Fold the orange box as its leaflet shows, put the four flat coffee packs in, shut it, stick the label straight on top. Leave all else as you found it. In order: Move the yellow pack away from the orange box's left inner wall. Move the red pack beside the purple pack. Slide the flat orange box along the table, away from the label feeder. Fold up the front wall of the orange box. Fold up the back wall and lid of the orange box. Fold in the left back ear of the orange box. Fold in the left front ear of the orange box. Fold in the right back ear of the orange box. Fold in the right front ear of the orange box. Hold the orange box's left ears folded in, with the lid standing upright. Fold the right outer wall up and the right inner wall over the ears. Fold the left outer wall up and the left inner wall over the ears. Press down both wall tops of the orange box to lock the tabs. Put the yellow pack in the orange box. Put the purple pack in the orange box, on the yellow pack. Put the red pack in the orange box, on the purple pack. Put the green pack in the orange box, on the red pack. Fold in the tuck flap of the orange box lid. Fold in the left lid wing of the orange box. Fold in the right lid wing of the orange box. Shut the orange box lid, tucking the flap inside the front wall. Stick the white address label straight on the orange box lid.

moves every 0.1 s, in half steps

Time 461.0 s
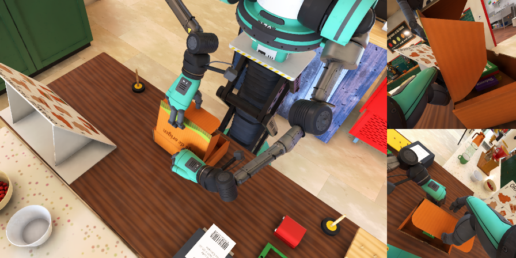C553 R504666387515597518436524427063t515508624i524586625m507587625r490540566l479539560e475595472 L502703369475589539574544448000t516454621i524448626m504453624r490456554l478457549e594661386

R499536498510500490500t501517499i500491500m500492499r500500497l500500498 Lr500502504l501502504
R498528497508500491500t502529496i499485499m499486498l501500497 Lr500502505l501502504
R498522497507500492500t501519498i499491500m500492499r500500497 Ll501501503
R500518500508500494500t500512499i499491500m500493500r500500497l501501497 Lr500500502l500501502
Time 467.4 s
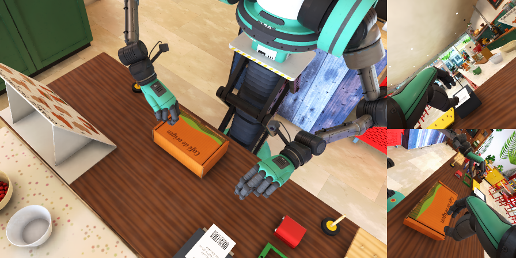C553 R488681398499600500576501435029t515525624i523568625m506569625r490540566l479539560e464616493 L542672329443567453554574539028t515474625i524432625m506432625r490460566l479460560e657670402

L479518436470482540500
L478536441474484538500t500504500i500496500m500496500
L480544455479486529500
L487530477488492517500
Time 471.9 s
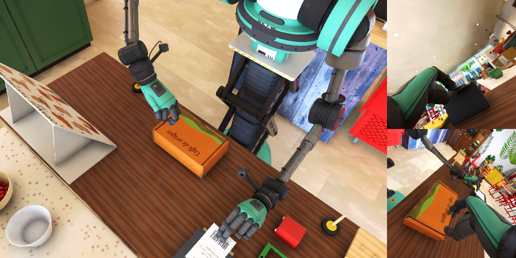C553 R488681398499600500576501435029t515524624i523569625m506569625r490540566l479539560e464616493 L531692309436542436530591529000t515457624i523446625m507446626r490460563l479460557e623684409

L506458505r500500497l500500498
L509440508r500500497l500500498
L511436511t502481492r500500497l500500498
L510440510
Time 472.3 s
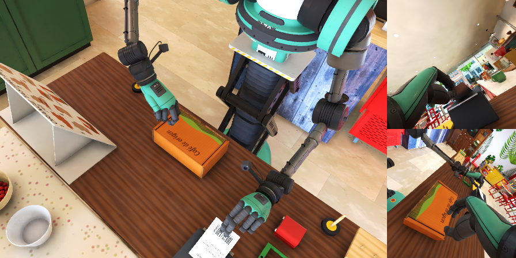C553 R488681398499600500576501435029t515524624i523569625m506569625r490540566l479539560e464616493 L532683310436542436530591530000t515457624i523446625m507447625r490460560l479460554e627684409

L509446508m498511494r500499498l500499498
L506464505
hold
Lm498512494r499499499l500499499
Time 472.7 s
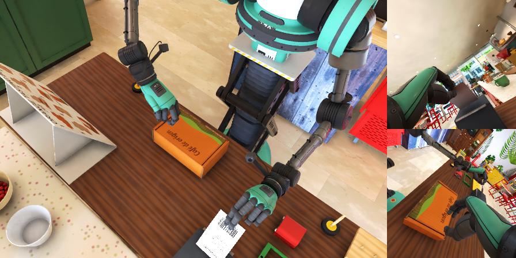C553 R488681398499600500576501435029t515524624i523569625m506569625r490540566l479539560e464616493 L533676312436542436530591530000t515456624i523446625m507447625r490459558l479459552e630684409

hold
hold
Li499509496r500499499l500499499
hold
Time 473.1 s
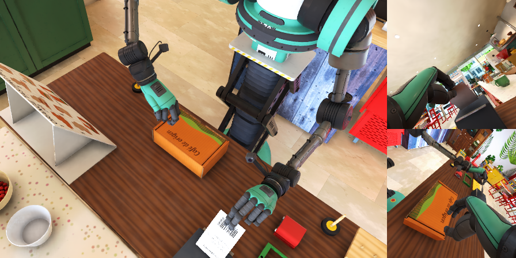C553 R488681398499600500576501435029t515524624i523569625m506569625r490540566l479539560e464616493 L533676312436542436530591530000t515457624i523446625m507447625r490458557l478458552e630684409

Le505494494
L502498499
L502498499e510494490
Le510496490
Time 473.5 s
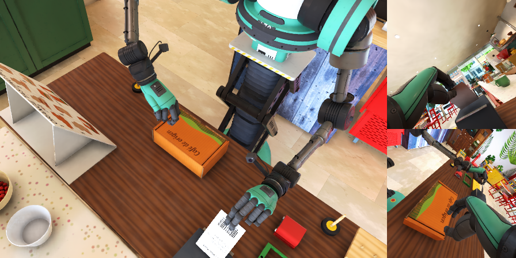C553 R488681398499600500576501435029t515524624i523569625m506569625r490540566l479539560e464616493 L533675312436542436530591530000t515457624i523446625m507447626r490458556l478458551e631683408

L500500500e510494490
Le510492490
Lt501482492m498512493r500499499e513492487
Le515490483
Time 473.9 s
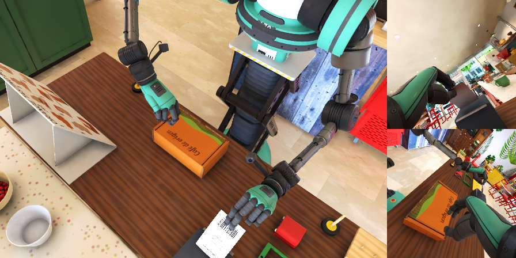C553 R487681398499600500576501435029t515524624i523569625m506569625r490540566l479539560e464616493 L533676312436542436530591530000t515457624i523446625m506447626r490458556l478458551e633681406

L502498499500498500500e518488481
Le522482476
Le527476467
Le533466457
